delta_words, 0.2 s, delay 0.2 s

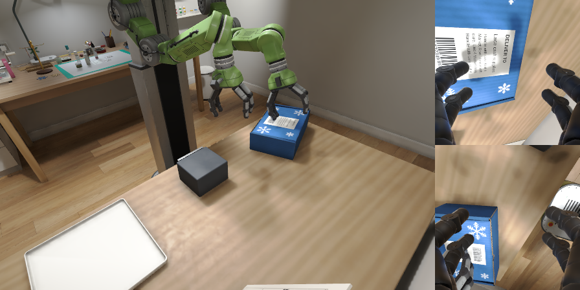R 28 385 710, 13 99 -6, -90 14 42, 92, tips 19 -54 147, 18 54 147, -18 54 147, -18 -54 147. L 234 427 757, 28 91 -32, 85 -39 -36, 92, tips 19 54 147, 18 -54 147, -18 -54 147, -18 55 147. Base. Camera 554, -3 59 81, 100 6 0

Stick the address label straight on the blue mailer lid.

R right 0 open 1t500500500i500500500m500500500r500500500 L right 24 down 11 near 11 tipaway 0t500500500i500500499m500500500r500500501 B500500500
